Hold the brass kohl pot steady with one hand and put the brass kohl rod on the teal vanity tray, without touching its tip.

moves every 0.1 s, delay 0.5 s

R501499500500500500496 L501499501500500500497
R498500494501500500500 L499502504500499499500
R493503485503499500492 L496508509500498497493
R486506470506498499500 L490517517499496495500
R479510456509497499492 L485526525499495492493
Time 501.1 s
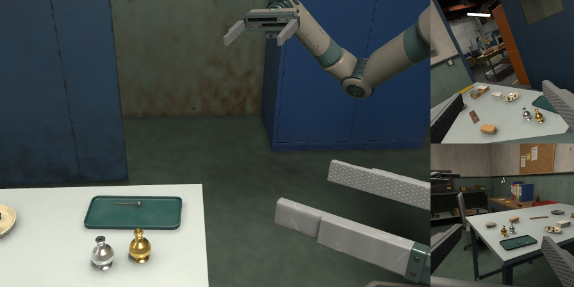C532 R528596526459507409410516541128e620646587 L529572349417507555555523580128e630638320

R473512445512497498500 L481533531499494490500
R471513440513497498492e451489479 L480536534499493489494
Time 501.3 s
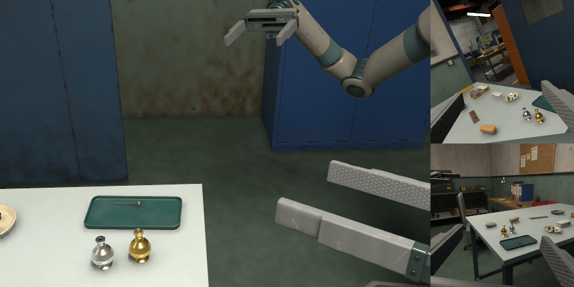C532 R528596526459507409410516541124e620646587 L529572350417507555555522580125e630638320

R470514438513497498500 L480537534499493488500
R470514438513497499491 L480537534499492488493
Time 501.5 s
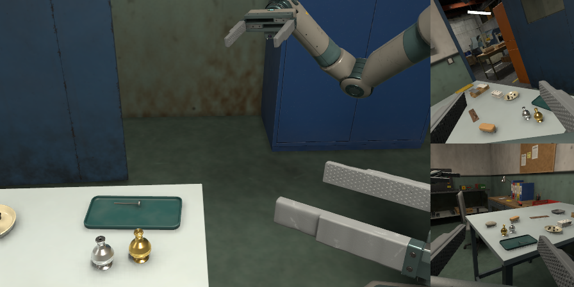C532 R526597522460510409410516541116e617646587 L527574352416509554554521581118e631639320

R470514438513497499500 L480537534499492488500
R470514438514497499492 L480537535499493489493
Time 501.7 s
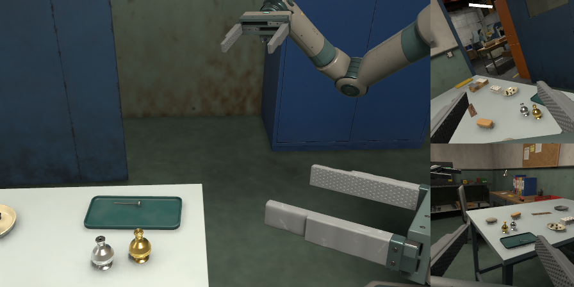C532 R523598516462514409410514540108e614645586 L525578355415513552553520582111e631639320

R470514438513497498500 L480537535499493489500
R469513438513497498492 L480536535499493488494
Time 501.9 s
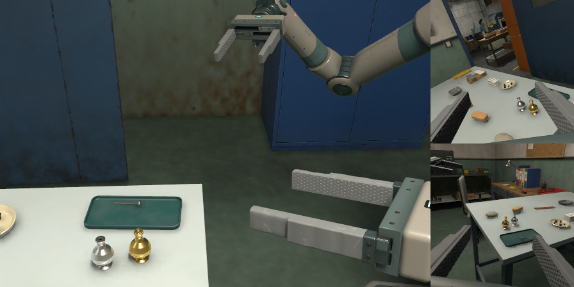C532 R518600506463521409409513540100e607643583 L521584361414518548551517584105e631639320

R469513439513497498500e451477455 L480536535499493488500
R469513439514497498492e453475452 L480536535499492488493
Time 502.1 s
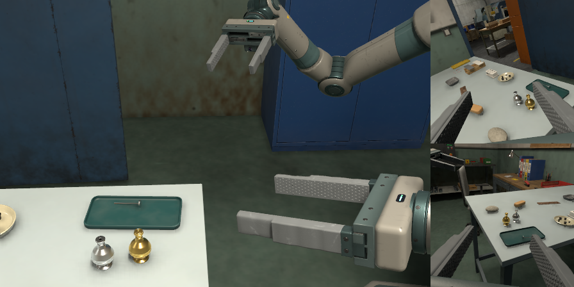C532 R513603496465527410408511538091e599641579 L518590366414524545549514586098e630638319

R470514439514497499500 L481537535499492488500
R470513439514497499492 L481536536499493488493
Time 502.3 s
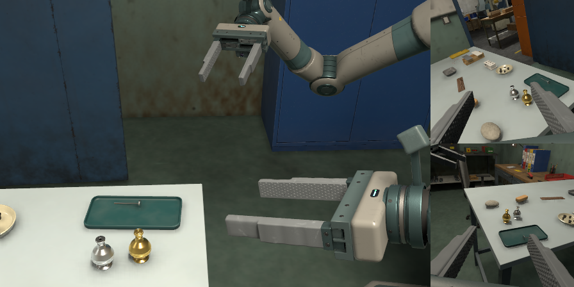C532 R508605486468534412408509537083e591638574 L514597371414530541546511588091e627637319

R470514439513497499500 L481536535499493489500
R470513440513497498491 L479536534499493489495
